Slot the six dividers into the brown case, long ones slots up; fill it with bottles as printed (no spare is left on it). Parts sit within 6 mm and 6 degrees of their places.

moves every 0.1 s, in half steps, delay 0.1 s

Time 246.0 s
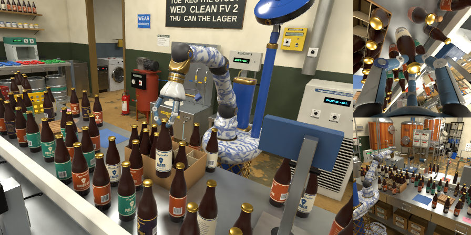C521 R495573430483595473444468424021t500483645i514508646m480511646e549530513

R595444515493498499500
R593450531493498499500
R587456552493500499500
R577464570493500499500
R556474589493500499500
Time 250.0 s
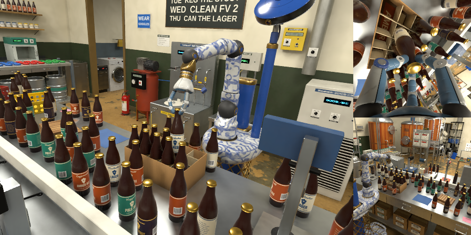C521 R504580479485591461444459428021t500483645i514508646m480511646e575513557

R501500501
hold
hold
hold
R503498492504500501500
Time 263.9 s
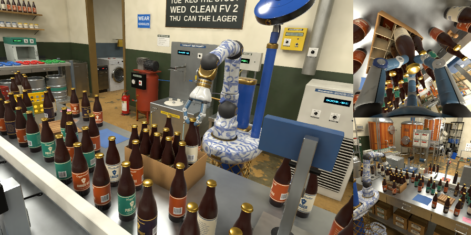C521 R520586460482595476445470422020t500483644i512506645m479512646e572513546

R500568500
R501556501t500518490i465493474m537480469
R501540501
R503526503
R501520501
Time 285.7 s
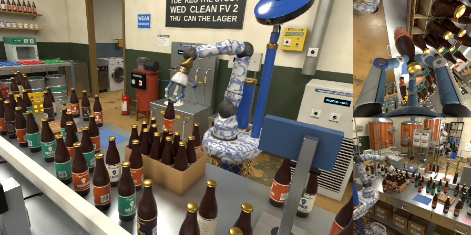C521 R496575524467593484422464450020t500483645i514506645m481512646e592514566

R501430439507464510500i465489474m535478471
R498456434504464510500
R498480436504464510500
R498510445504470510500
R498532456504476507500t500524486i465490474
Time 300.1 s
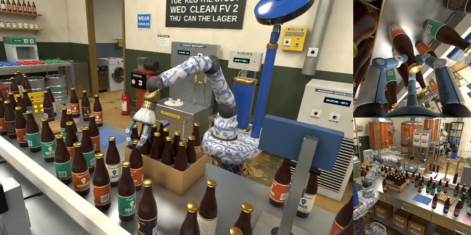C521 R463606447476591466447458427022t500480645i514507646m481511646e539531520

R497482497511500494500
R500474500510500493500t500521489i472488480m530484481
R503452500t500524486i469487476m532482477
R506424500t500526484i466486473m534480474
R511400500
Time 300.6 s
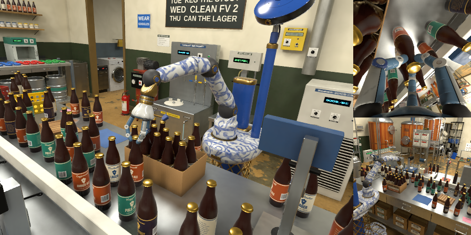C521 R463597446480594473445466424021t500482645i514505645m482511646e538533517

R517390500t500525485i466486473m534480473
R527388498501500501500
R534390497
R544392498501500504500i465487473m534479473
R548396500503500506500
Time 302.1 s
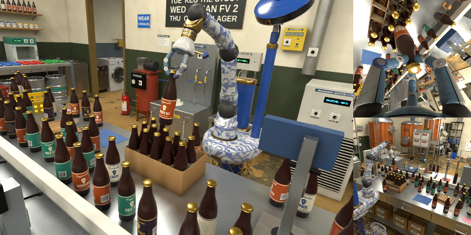C521 R499537470469592476450463422020t500483644i513506645m481511646e564515539

R557538585504500504500
R550556578503500506500i465489474m536480472
R531576559
R516590544
R502598527
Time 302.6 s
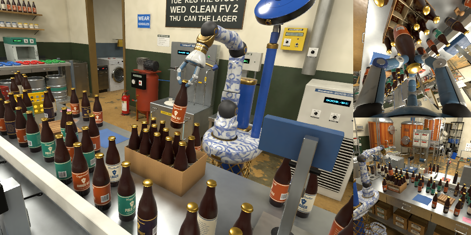C521 R510552490465591477452462421020t500483644i513507645m481511646e582513564

R494592517t500522487m536480471
R493568510
R496544507
R499518504
hold
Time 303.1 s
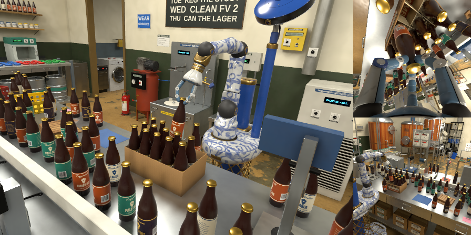C521 R509572493466591478451463421020t500483644i513507645m481511646e585514569

hold
Rt500522488i465489474m537480470
hold
R499498501
R496502499
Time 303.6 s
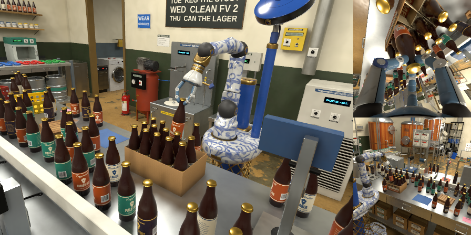C521 R509572493466591478451463421020t500483644i513507645m481511646e585514569

R494504497
R494504497
R493504499
R493504499
R494504497t500521488i464490474m538480469
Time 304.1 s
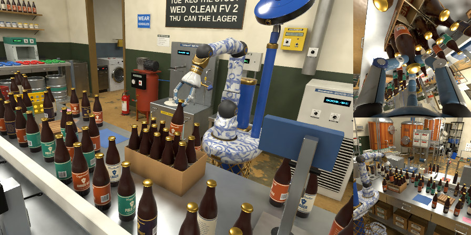C521 R507574493466591478451463421020t500483644i513507645m481511646e584514568

R497504497
R499506499
R499508499
R500506503
R503500506
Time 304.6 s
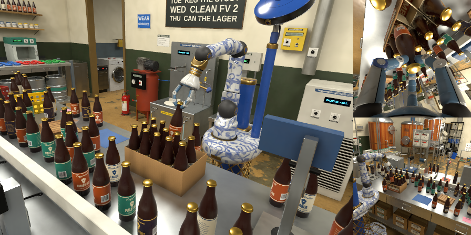C521 R506576492466591478451463421020t500483644i513508645m481511646e583513566

R504498507
R506498506t500520489
R506500503
R506500500
R506500500
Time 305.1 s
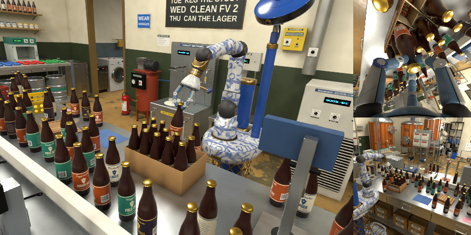C521 R508577493466591478451463421020t500483644i513508645m481511646e584514568

R506498497
R506498497m539481468
R506500497
R504504499
R503506500
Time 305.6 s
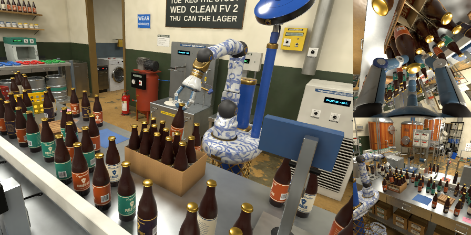C521 R509578492466591478451463421020t500483644i513508645m481512646e584514568

R501504501t500519490
R501500501
hold
hold
R490502501500500494500
R480508503499500487500
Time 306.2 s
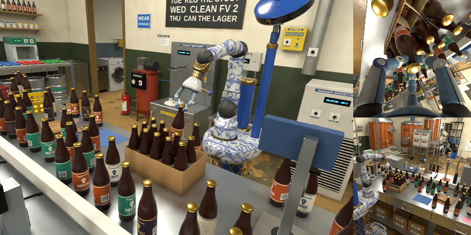C521 R509579492466591478451463421020t500483645i513508645m481512646e583514567

R476510502497498486500
R476510502497498486500t500518490i464491474m539480467
R479514502496500487500
R482524502497500489500
R490542501499500493500
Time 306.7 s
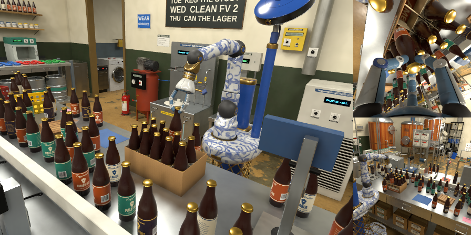C521 R503583492477594476448467421020t500483645i513508645m481512646e578513562

R499556501
R501566501
R501562501
R501550501
R501534501
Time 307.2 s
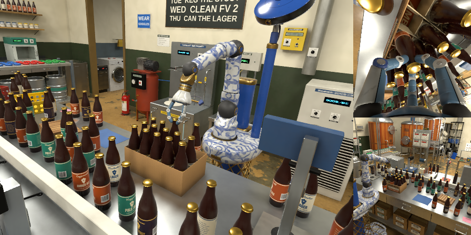C521 R502598493480595476446468422020t500483645i513508645m481512646e575513557

R501522501
R501516501t500517491i463492474m539480466
R503510500
hold
hold
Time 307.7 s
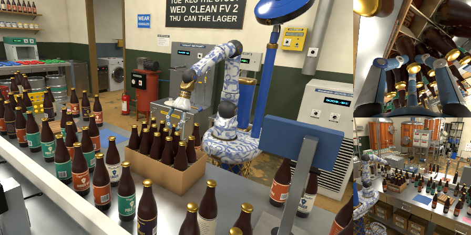C521 R502605493479595476446468422020t500483645i513508645m481512646e574513555

hold
R500498500
hold
R500498500
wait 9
R500500500t500513494i468492479m534483475
Rt500505498i487496494m515493493
Rt500499500i500501500m500500501
Rt500499500i501501500m499500500
Rt500498500i501501500m499500500
Ri501501499m500500499
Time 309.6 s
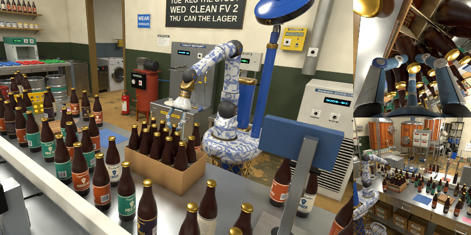C521 R502604493480595476446468422025t500481645i515508646m478513647e574513555

Rt500495500i505503500m497502500
Rt500491501i510506501m493504500
Ri510506501m493504500
Rt500495501m494503500
Rm499501500
Rt500498500m503498500
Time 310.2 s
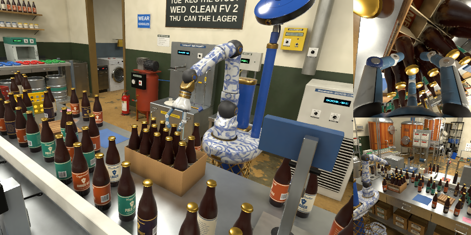C521 R502605493480595476446468422045t500471646i525514647m470517646e574513555

Rt500499500
hold
hold
R500472500t500494500i505503500m496503500
R503442500
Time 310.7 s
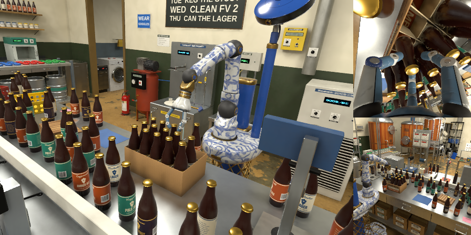C521 R502605493480595476446468422045t500470646i526515647m473515646e574513555

R516418507497500500500
R530414515494502503500
R560442531492502503500m499500500
R588480542490500504500
R598508546490500504500
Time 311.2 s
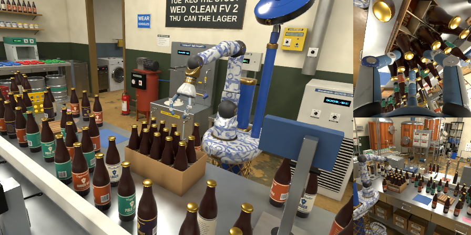C521 R509587496478593472446464424056t500464646i531518647m469518647e583514568

R594520545492502503500
R575522535494502500500
R554518525
R527510513
R510504504
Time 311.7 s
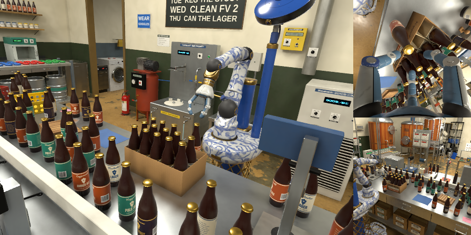C521 R530590506474590466447457427056t500464646i531518647m469518647e599522588

hold
hold
R494518492500498500500t500502500i497498500m502499500
R490536482t500504500i495497500m504498500
R491548483t500504500
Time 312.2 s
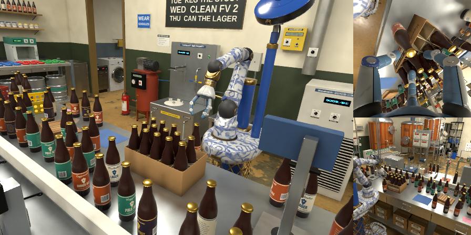C521 R531593505475591466447458426053t500465646i530517647m470518647e598521586

R494550492t500504500i495497500m504498500
R499548499497500500500t500504500i495497500m504497500
R500540500t500504500i495497500m504497500
R500524500t500504500i495497500m504498500
Rt500504500i495497500m504498500
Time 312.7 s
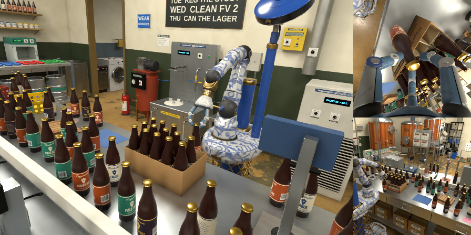C521 R530604503476591465447458426040t500471646i523513647m475514647e595519583

Rt500504500i495497500m504498500
Rt500504500i495497500m504497500
Rt500504501i495497500m499500500
R500500500t500504501i495497500m499501500
Rt500505500i495497499
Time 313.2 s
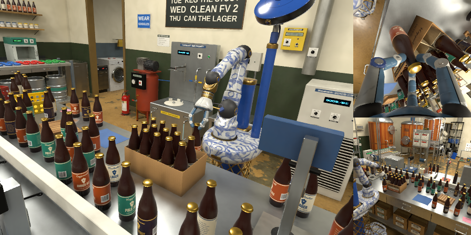C521 R530605503476590465447457427028t500478647i515509647m478513647e594519583

Rt500502499i498499499m503498499
Rt500512494i484491491m517490492
Rt500523488i472483479m530482482
Rt500525486i468482475m532481478
Rt500520490i474486481m527484484
hold
R499494499506500497500t500519490
R499488499510500496500m527485483
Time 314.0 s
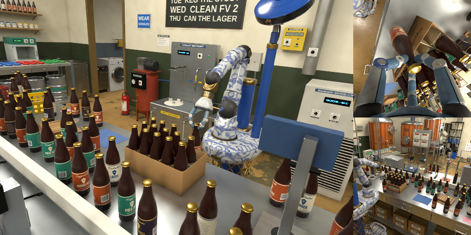C521 R530606503476591466447458426022t500482646i513507646m479512646e594519583

R497480497511500494500t500521489i473486480m529484482
R500472500508500494500t500523486i470484476m532483478
R503450500t500526485i467483473m535481475
R504422499t500527484i466483471m536481473
R506400497501500501500t500526484
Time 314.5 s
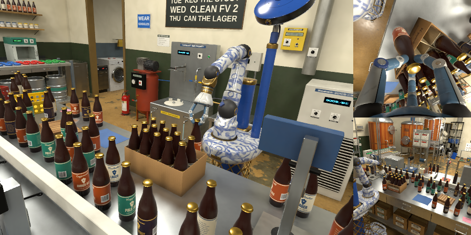C521 R530598503480594472445466423020t500483645i513506646m479511646e593518580

R504390493501500504500m536480473
R498388482503500506500
R493392470504500510500
R483404449504500513500
R476424434503500514500i465484471
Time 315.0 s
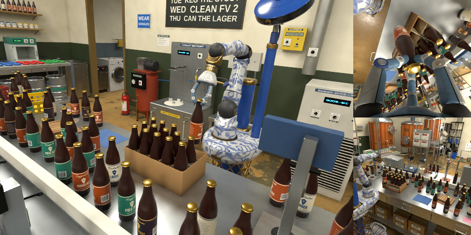C521 R529571498475594475447465422020t500483645i512506646m479511646e594518580

R473470428504498516500
R474514435504498513500
R483536460503498508500
R491534483m538481472
R499522499
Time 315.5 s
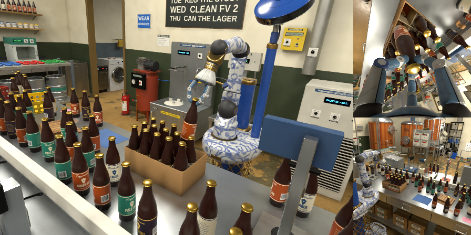C521 R523569483467592478451464420020t500483645i512507646m479511646e587514567

hold
R501498501499500501500
R501496501
hold
R497500500
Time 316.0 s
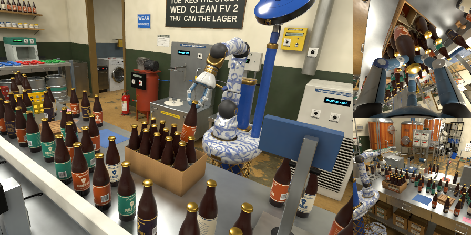C521 R523571483467592477452463421020t500483645i512507646m479511646e587514567

R497504497
R496506496
R496506496500500503500
R496506496i465485471m538481472
R496506496t500524486
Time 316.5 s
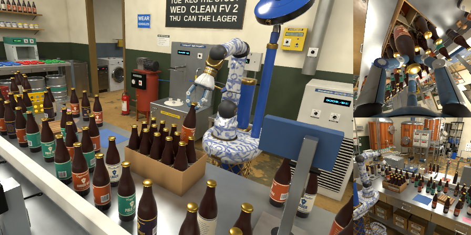C521 R522573482466591477452463421020t500483645i512507646m479511646e586514567

R497508497
R497508497
R499506499
R501506501
R504502504
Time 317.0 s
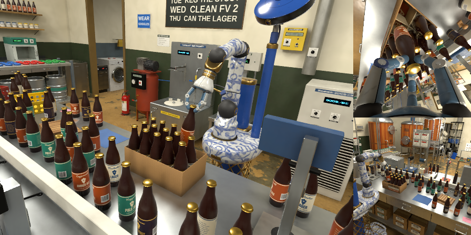C521 R521576482466591478452463421020t500483645i512507646m479511646e585514565

R504498507
R506498508
R504498507
R506500503i464485470m539482471
R506502500
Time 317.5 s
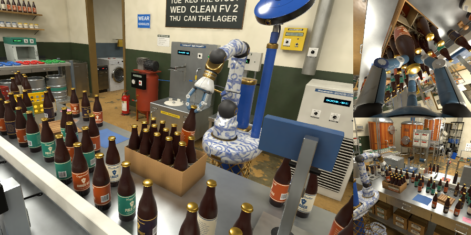C521 R522577483466591477452462421020t500483645i512507646m479511646e586514567

R506500497
R506498497
R506500497
R504502499
R503506500t499523486m538482471
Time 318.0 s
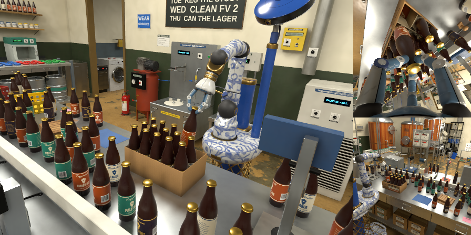C521 R524578482466591477452462421020t500484645i512507646m479512646e586514567

R501506501
R501504501
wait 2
Rt499522487m539482471
R500496500500500500500
R490500501500500494500
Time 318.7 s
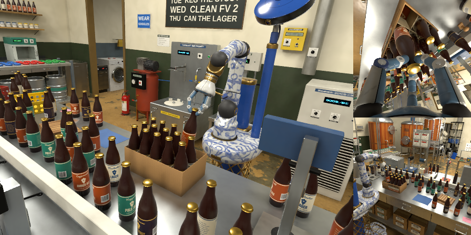C521 R524580482466591477452462421020t500483645i512507646m479512646e586514567

R482502504497500489500
R476506504496500487500
R479506504496500487500
R479506504496500487500
R479508504496500487500
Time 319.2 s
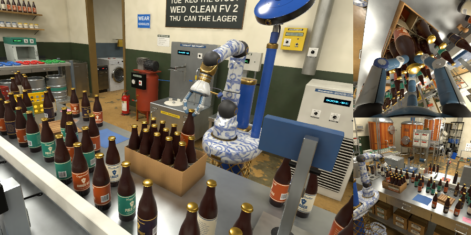C521 R520582483474593475449465422020t500483645i512507646m480512646e584513564

R482516504497500489500
R489528503499500490500
R493546501
R499556501
R501560501t499521488i463486470m539481470
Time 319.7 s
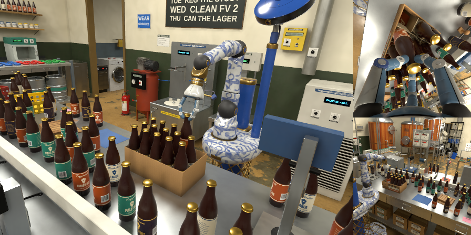C521 R516589483483595474446468422020t500484645i512507646m480512646e580513560

R501556501
R501544501
R501530501
R501518501
R501516501
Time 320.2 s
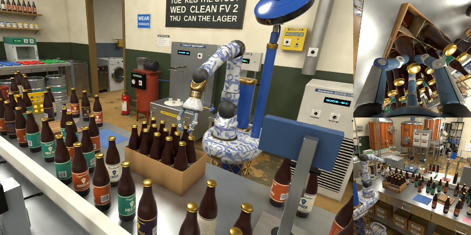C521 R516602483483595474446468422020t500483645i512507646m480512646e577513557

R500508500
Rm538482471
hold
hold
R500498500
hold
Rt499520489i463487470
hold
R500496500
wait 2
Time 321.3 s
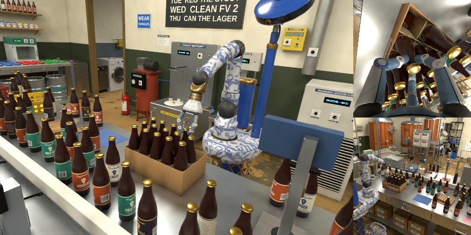C521 R516604483483595474446468422020t500483645i512507646m480512646e577513556

hold
R500500500t500514493i471489480m529486482
Rt500504498i491497496m510495496
Rt500499500i501500500m500500501
Rt500499500i501501500m499501500
Rt500499500i501501500
Rt500498499i501501499m499501499
Rt500494500i507505500m495503500
Rt500488501i512508500m492505500
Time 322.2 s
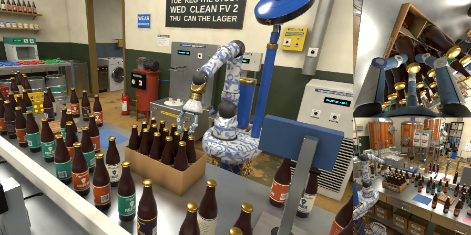C521 R516604483482595473446468422027t500479645i515508646m477513646e577513556

Rt500488501i510506500m495503500
Rt500494501m499500500
Rt500500501i502501500m502499500
Rt500502500
Rm502499500
hold
